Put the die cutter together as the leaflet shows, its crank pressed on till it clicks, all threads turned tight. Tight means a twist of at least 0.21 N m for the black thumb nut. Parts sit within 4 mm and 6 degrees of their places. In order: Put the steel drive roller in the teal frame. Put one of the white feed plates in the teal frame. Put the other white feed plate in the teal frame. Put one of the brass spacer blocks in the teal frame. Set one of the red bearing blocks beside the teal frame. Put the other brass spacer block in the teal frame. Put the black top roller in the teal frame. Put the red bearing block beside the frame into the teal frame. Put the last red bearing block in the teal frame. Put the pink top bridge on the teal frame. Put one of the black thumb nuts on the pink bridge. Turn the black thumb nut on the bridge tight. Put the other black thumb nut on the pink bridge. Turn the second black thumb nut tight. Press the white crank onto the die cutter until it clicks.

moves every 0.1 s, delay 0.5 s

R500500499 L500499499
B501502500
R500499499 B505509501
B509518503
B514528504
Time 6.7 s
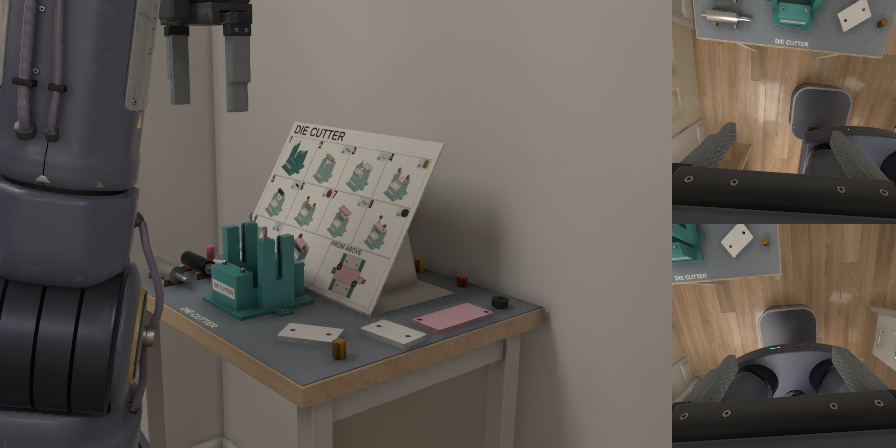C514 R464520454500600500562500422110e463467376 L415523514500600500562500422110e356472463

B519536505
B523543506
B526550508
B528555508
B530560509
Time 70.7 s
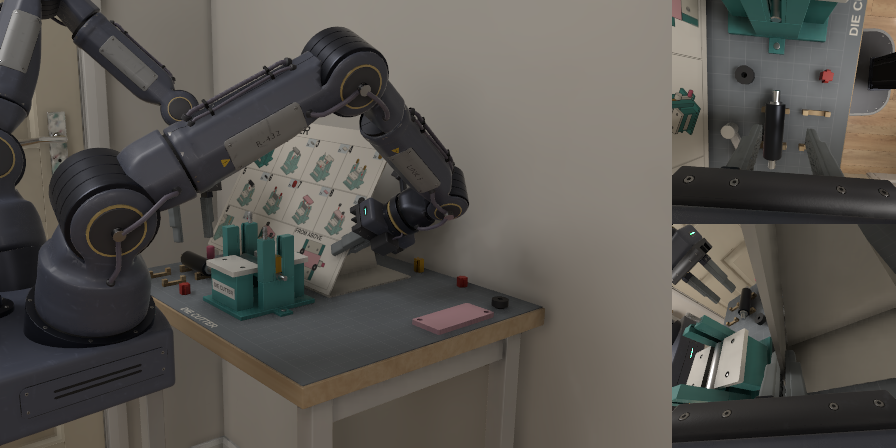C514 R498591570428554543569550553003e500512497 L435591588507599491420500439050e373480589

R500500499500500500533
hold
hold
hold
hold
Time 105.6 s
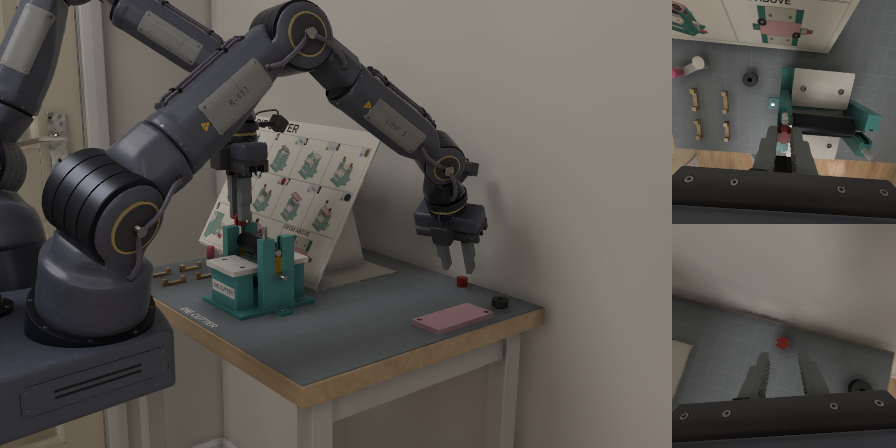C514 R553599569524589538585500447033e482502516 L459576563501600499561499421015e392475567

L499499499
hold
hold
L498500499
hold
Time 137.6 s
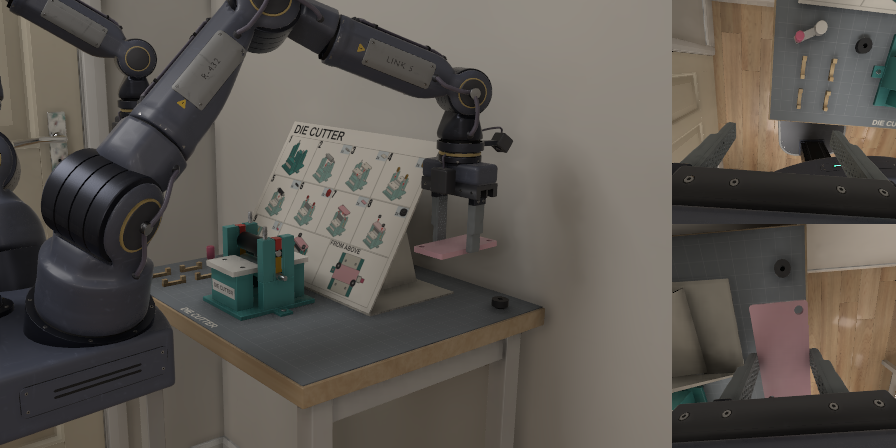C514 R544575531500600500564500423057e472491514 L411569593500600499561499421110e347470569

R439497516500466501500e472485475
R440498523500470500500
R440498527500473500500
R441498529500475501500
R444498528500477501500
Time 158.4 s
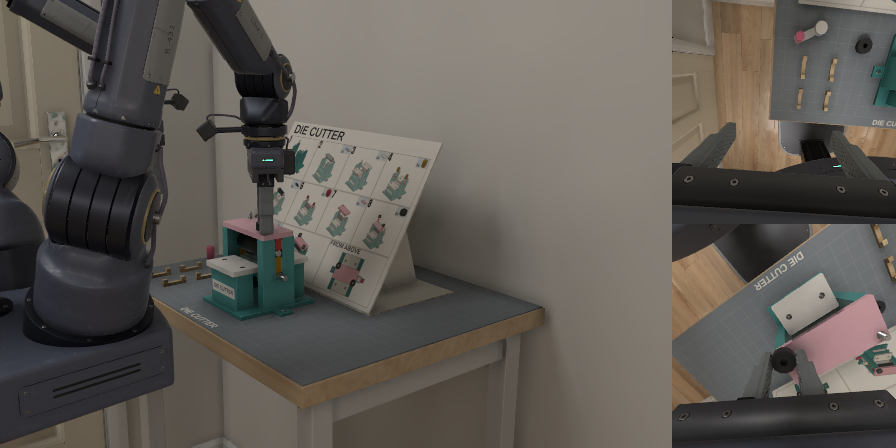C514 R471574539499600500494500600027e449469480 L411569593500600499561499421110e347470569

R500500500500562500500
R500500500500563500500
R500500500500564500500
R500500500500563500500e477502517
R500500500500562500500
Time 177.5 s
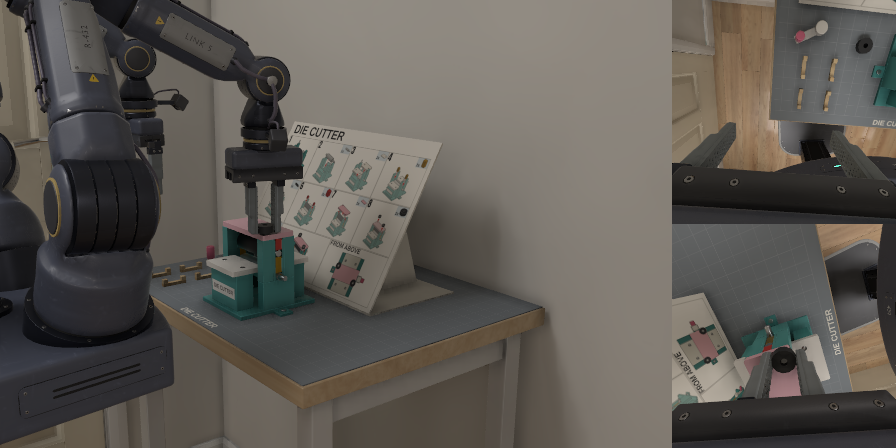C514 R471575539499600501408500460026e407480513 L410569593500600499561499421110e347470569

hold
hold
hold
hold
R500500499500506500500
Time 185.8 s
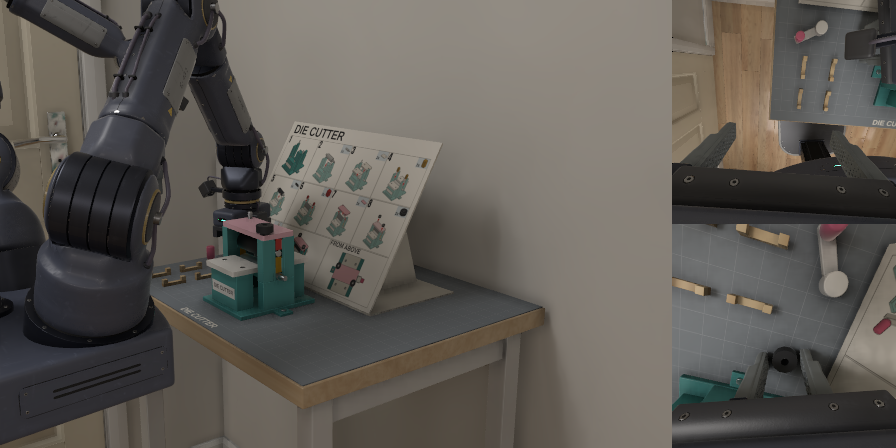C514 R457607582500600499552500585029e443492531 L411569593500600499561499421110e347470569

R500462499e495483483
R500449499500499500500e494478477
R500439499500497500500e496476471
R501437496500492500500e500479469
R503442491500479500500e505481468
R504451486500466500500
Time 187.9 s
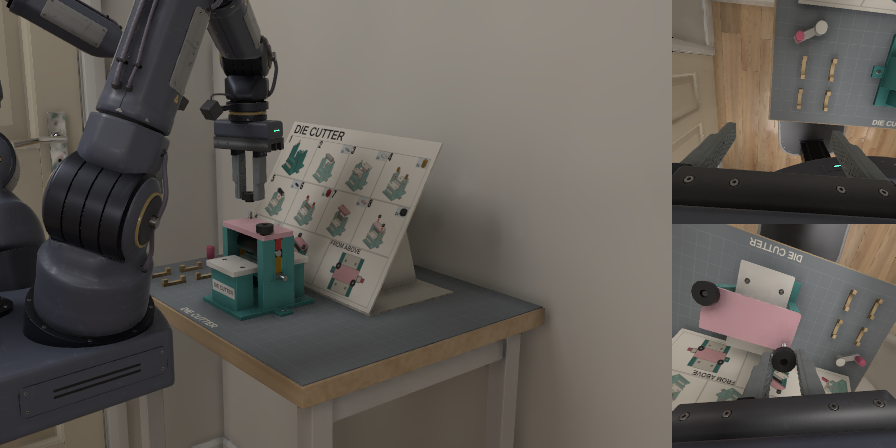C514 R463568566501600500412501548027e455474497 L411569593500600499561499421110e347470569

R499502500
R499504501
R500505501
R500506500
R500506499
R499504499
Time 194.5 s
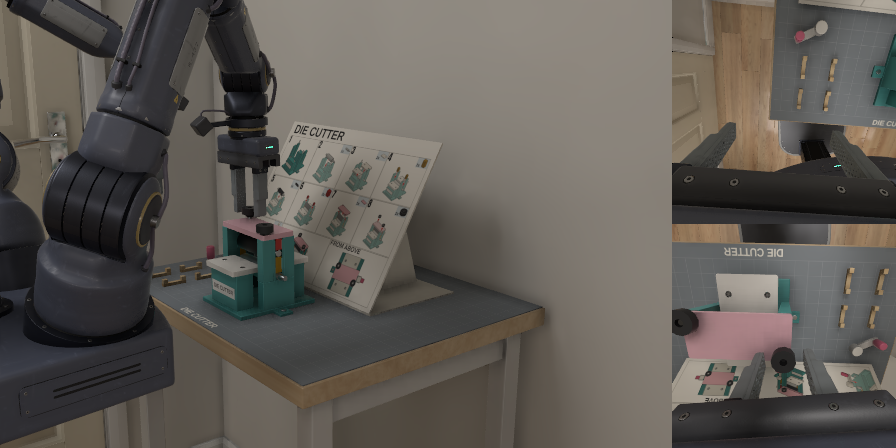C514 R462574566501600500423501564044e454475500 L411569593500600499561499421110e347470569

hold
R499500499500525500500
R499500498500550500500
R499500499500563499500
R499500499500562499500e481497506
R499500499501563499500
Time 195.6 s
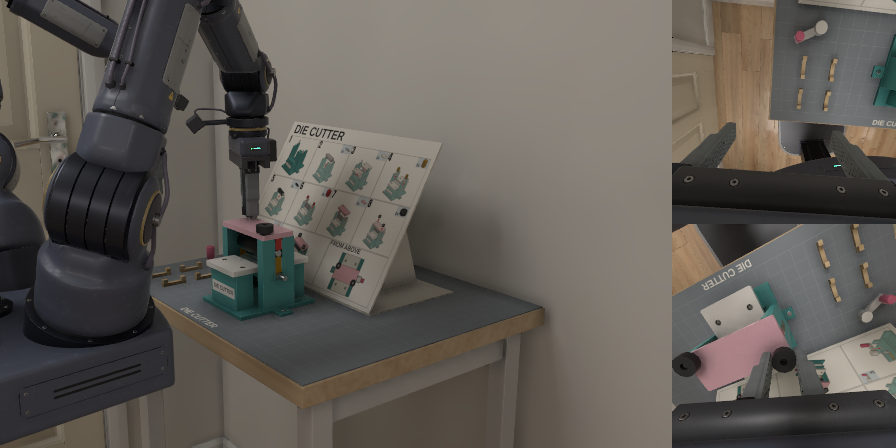C514 R463574566501600500479501598027e450474501 L411569593500600499561499421110e347470569

R499500499501562500500e477502510
R499500500501563500500
R499500500500563499500
R499500500500562499500
R500500500501563499500e475506511
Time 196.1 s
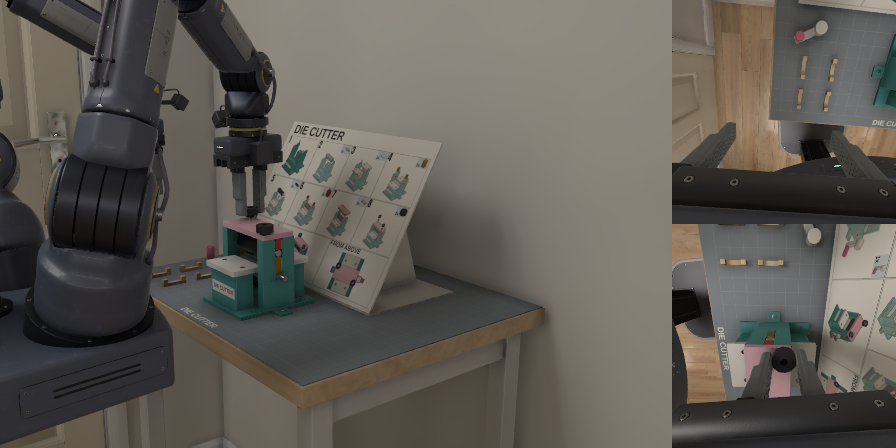C514 R463574566501600499579500561027e441473504 L411569593500600499561499421110e347470569

R500500500501562499500
R500500500500563499500
R500500499500563499500e473510513
R500500499500562499500
R500500499500563499500
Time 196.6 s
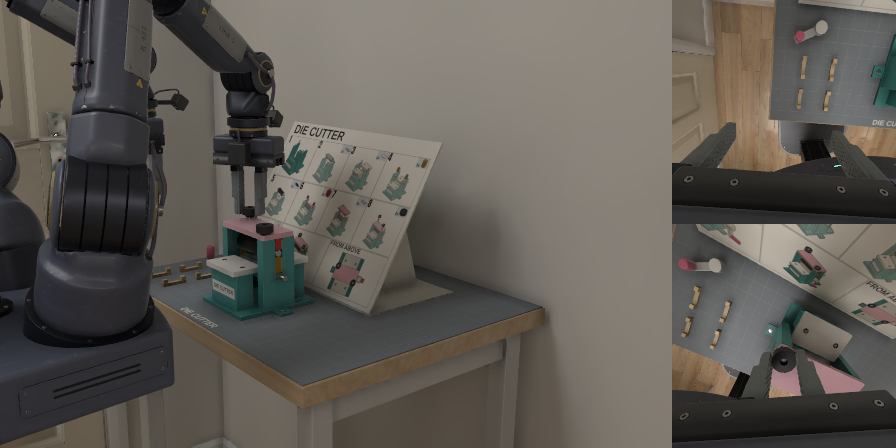C514 R462574566500600498590500456027e429474509 L411569593500600499561499421110e347470569

R500500499500561499500e473516515
R500500499500563499500
R500500499500562499500
R500500499500554499517
R500500499500513499500
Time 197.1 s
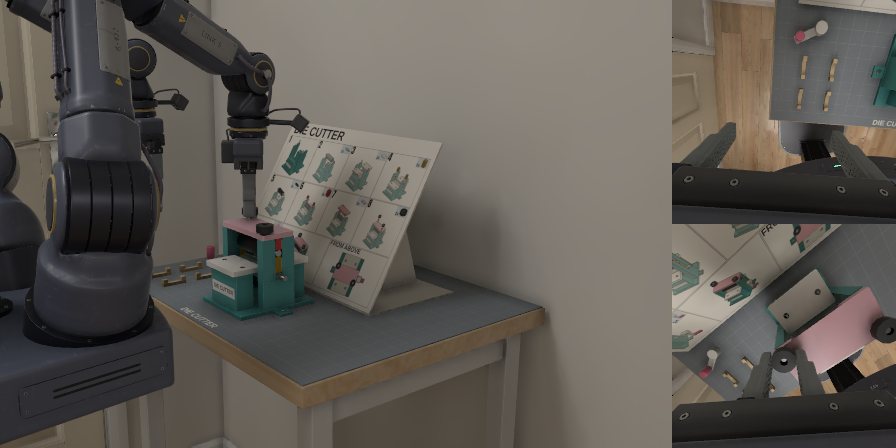C514 R462574566499600500499500400027e416479515 L411569593500600499561499421110e347470569

R500500498500467500500e510491494
R500500498500442500500
R500500498500437500500
R500499499500437500500
R500499499500437500500e525487487
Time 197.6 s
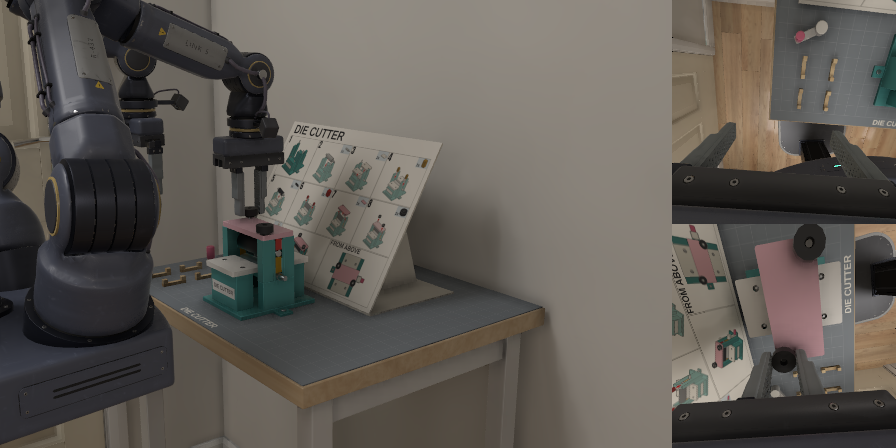C514 R462574566500600500414500448027e404487522 L411569593500600499561499421110e347470569

R500499499500437500500
R500499498499438501500
R500499499499437501500
R500500499500437500500e524493490
R500499499500439500500
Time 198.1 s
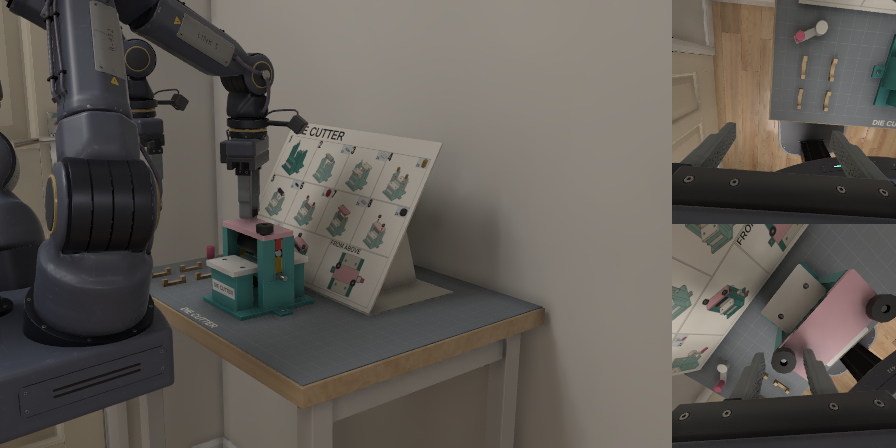C514 R462574566500600500499500400044e414480516 L411569593500600499561499421110e347470569

R500499498500437500500
R500499499500437501500e523497491
R500500499500437501500
R500500499499438500500
R500499499500438500500
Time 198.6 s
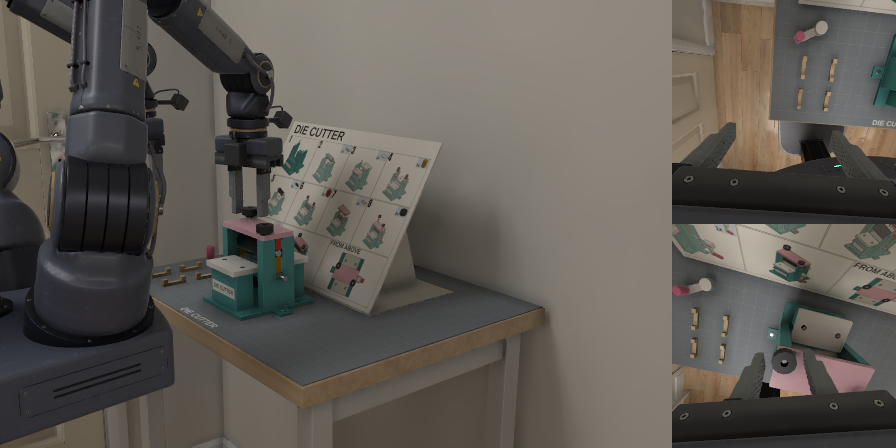C514 R462574566500600499589499455044e427475510 L411569593500600499561499421110e347470569

R500499499500439500500e519500493
R500499499500437500500
R499500499499437500500
R499499499499437501500e518502495
R500499499500437501500
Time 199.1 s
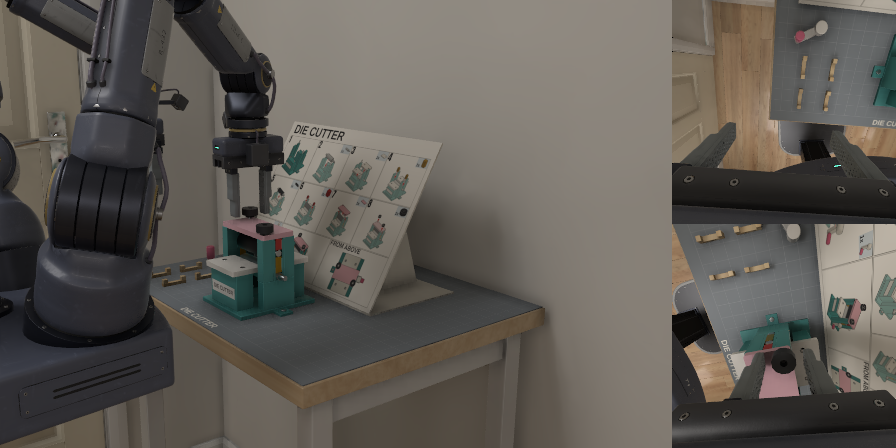C514 R462574566501600499579500561044e439473505 L411569593500600499561499421110e347470569

R500500499500438501475
R500500499500438500500
R499499499500443500500e513503496
R499499499500462500500
R499500499500485500500
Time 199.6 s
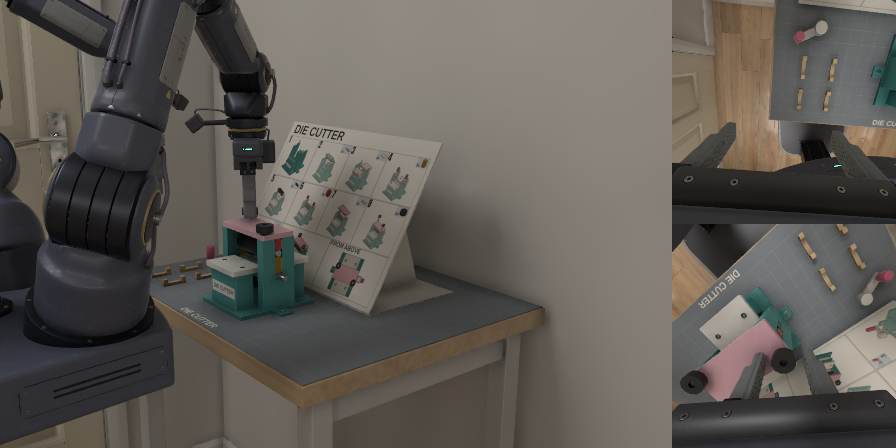C514 R462574566501600499479501598044e449474502 L411569593500600499561499421110e347470569

hold
hold
R499500499500501500492
hold
hold
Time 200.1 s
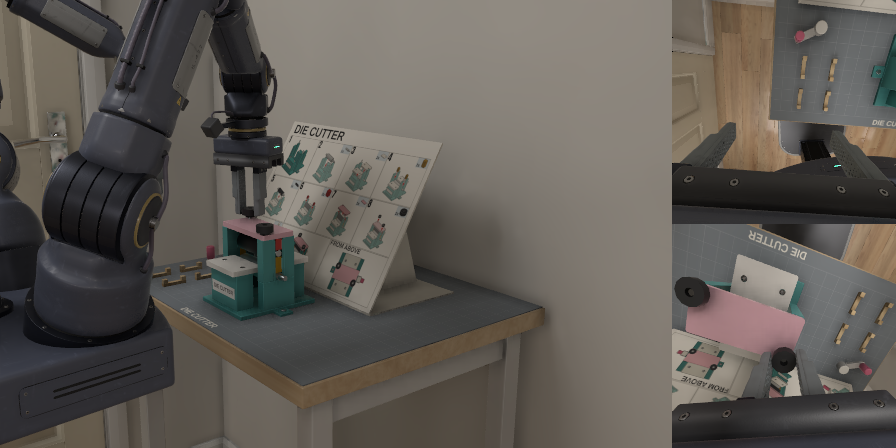C514 R462574566501600500411501546027e456475499 L411569593500600499561499421110e347470569

R499500499500525500500
R500500499500550500500
R499500499501561500500
R499500499501561500500e481496506
R499500499500562500500
R499500499500562499500
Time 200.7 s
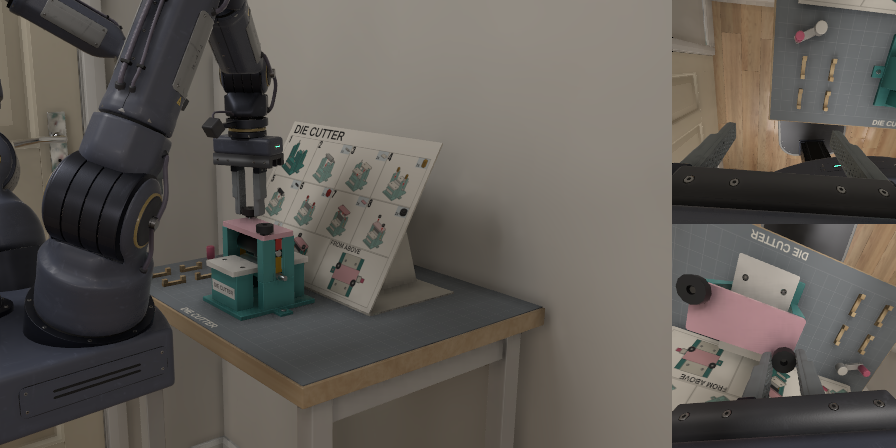C514 R462574566501600500411501545026e456475499 L411569593500600499561499421110e347470569

R499500499501564499500
R499500499501563499500e479499507
R499500499501564500500
R499500499500562499500
R499500499500562499500e478502509
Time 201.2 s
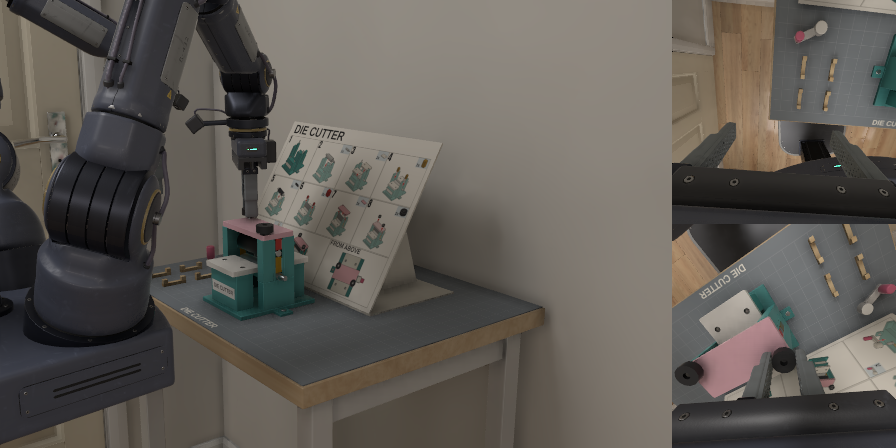C514 R463574566501600499489501599026e449473502 L411569593500600499561499421110e347470569

R499500499501563499500
R499500499501563499500e475503510
R500500499501563499500
R500500499500562499500
R500500499500562499500e474508512
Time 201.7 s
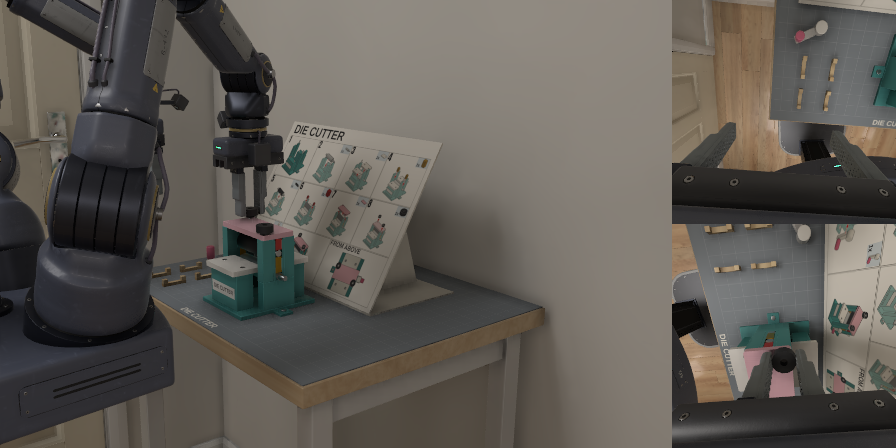C514 R462574566501600499585500552026e439473505 L411569593500600499561499421110e347470569

R500500499500563499500
R500500499500563499500
R500500499500563499500e473512514
R500500499500562499500
R500500499500562499500
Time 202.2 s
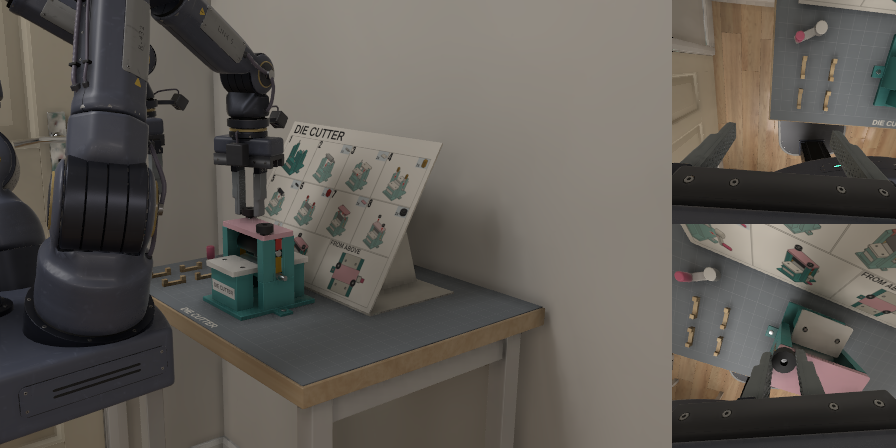C514 R462574566500600499584500446026e427475510 L411569593500600499561499421110e347470569

R500500499500563499500e473518516
R500500499500564499500
R500500499500555499518
R500500499500512499500
R500500499500468499500e510491493
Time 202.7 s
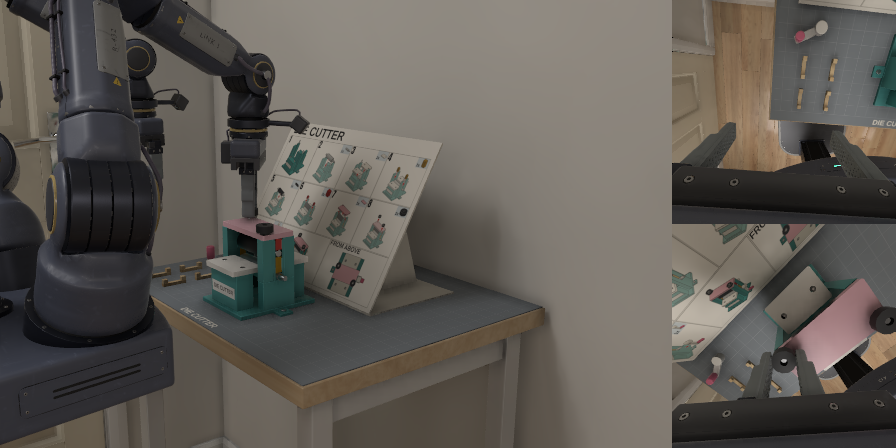C514 R462574566499600500488500401026e414480516 L411569593500600499561499421110e347470569

R500500498500442500500
R500500498500436500500
R500499498500437500500e524485487
R500499499500437500500
R500499499499437500500
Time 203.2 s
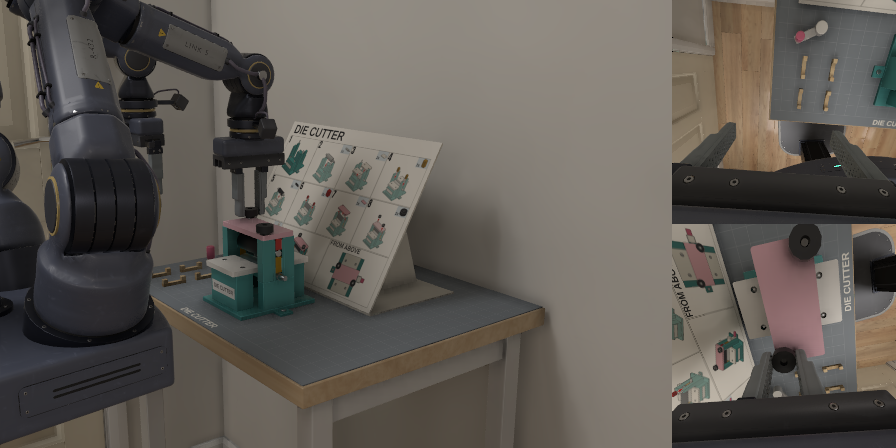C514 R462574566500600500417500444029e404487522 L410569593500600499561499421110e347470569

R500499499499437500500
R500499498500438501500e525492489
R500499499500438501500
R500500499500437500500
R500499499500437500500
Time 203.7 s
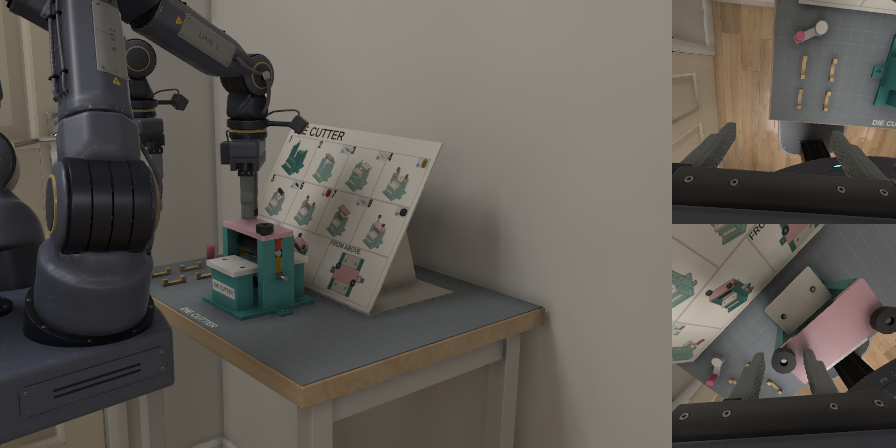C514 R462575566500600500510500400044e416479515 L411569593500600499561499421110e347470569

R500499498500438500500e522497492
R500499499499438500500
R500500499499437500500
R500499499500437501500
R500500498500437501500e520500493
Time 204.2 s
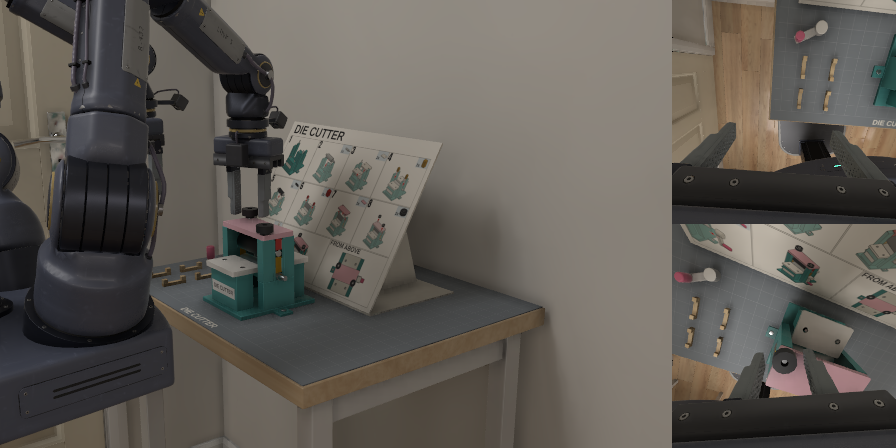C514 R462575566500600499594499466044e429474509 L411569593500600499561499421110e347470569

R500499499500438500500
R499500499500437500500
R499499499500437500500
R500500499499439500500e516503495
R500499499499437500475
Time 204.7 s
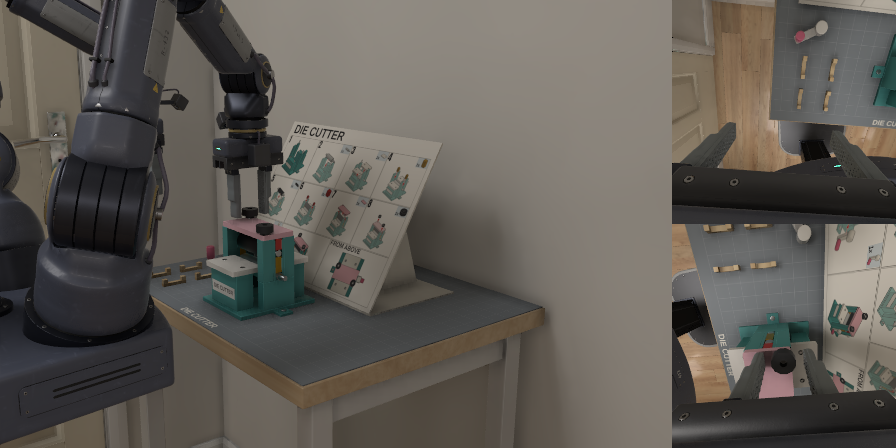C514 R462575566501600499571500570044e441473504 L411569593500600499561499421110e347470569

R499499499500438501500
R499499499500441501500
R500500499500462500500
hold
R499499499500498500500
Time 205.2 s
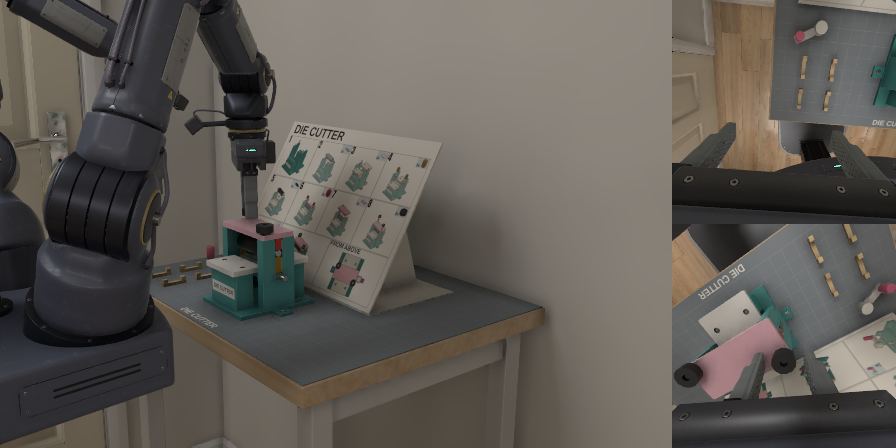C514 R463575566502600500468501595044e451474501 L411569593500600499561499421110e347470569

hold
hold
R499499499500500500492
hold
hold
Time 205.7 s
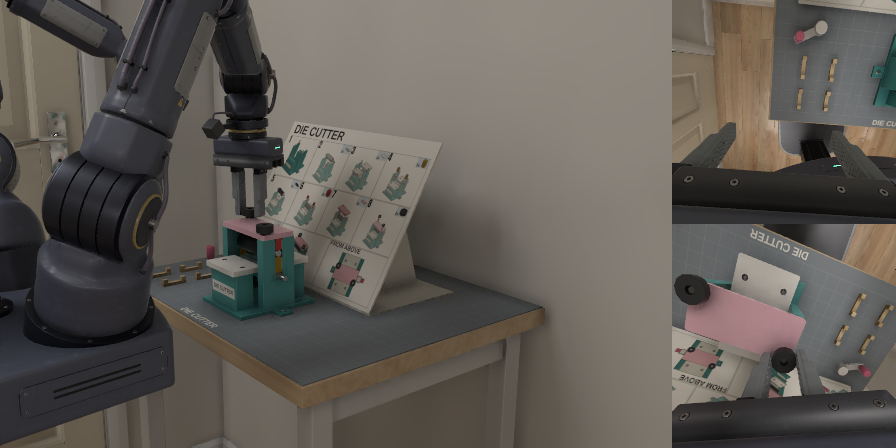C514 R463575566501600500411501545027e457476499 L411569593500600499561499421110e347470569

R499499499500525500500e490497503
R499500499500550500500
R499500499500561500500
R499500499501562500500
R499500499501562499500e480497506
R499500499500562499500
R499500499500562499500
R499500499501563500500
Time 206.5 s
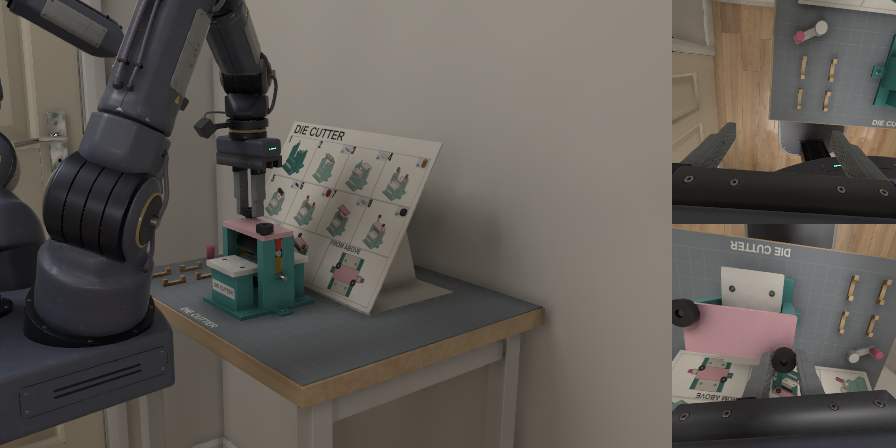C514 R463575566501600500431501572026e454475500 L411569593500600499561499421110e347470569

R499500499501563500500e478499508
R499500499500563499500
R499500499500562499500
R499500499500563499500
R499500499501562499500e476503510
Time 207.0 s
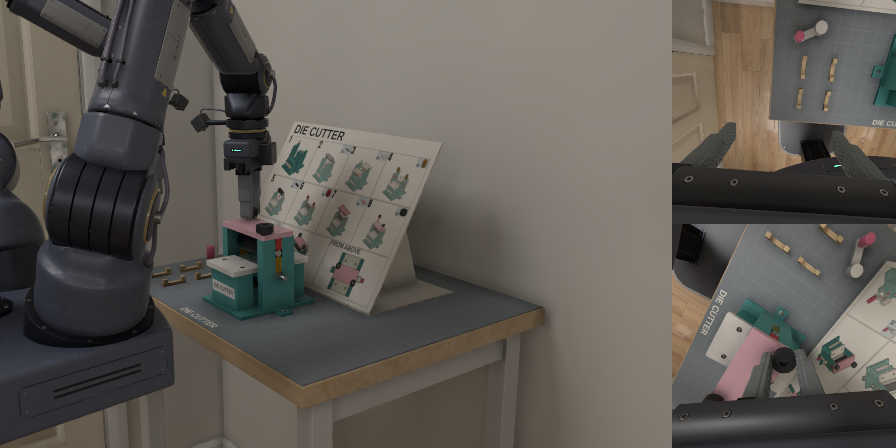C514 R463575566501600499534500594026e445473503 L411569593500600499561499421110e347470569

R499500500501562499500
R500500500500563499500
R500499500500563499500e474508512
R500499499500563499500
R500499499500562499500
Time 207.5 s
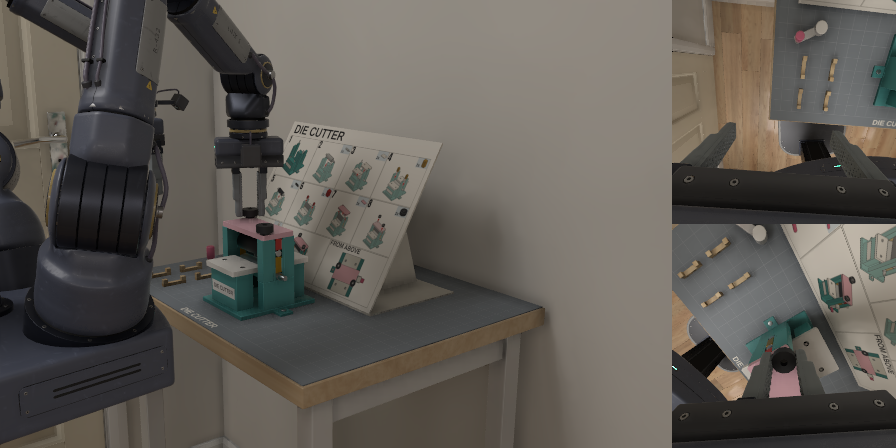C514 R462575566500600498599500510026e435474507 L411569593500600499561499421110e347470569

R500499499500562499500e473512514
R500499499500563499500
R500499499500562499500
R500499499500563499500
R500499499500563499500e473520516
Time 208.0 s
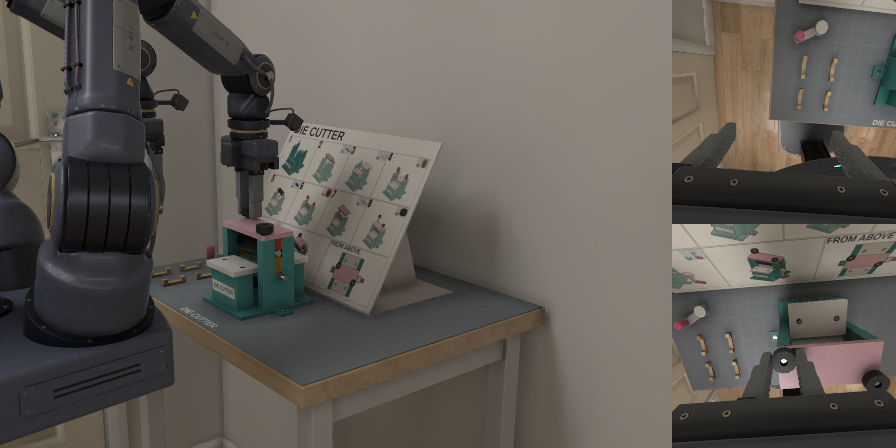C514 R462575566499600499552500415026e422477512 L411569593500600499561499421110e347470569

R500499499500555499518
R500499499500513499500
R500499499500467499500
R500499498500442500500
R500499498500436500500e524484487
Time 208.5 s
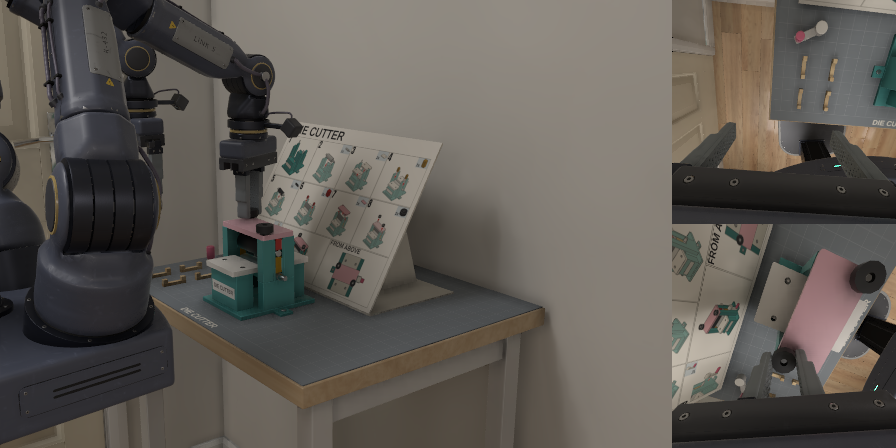C514 R462575566499600500447500415026e409483519 L411569593500600499561499421110e347470569

R500500499500437500500
R500500499499437500500
R500499498499438500500
R500499498500437500500e525490488
R500499498500437500500
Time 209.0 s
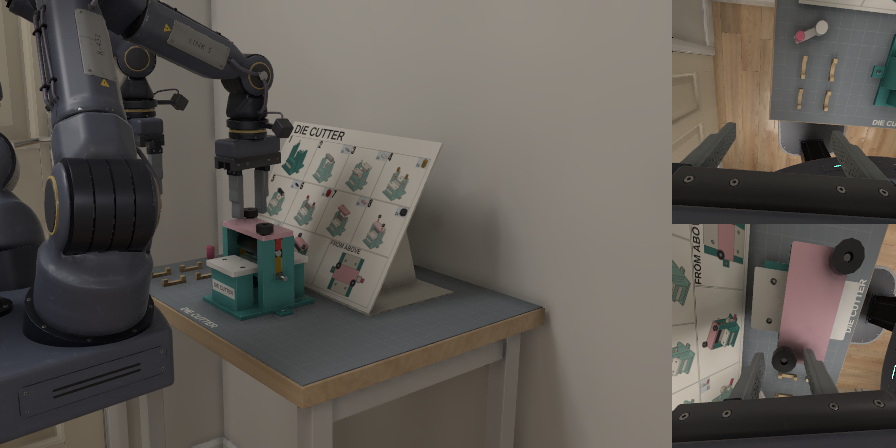C514 R462575566500600500446500416044e409483519 L410569593500600499561499421110e347470569

R500499499500437500500
R500499499500437501500
R500500499499437501500e523496492
R500500499499438500500
R500499499500437500500
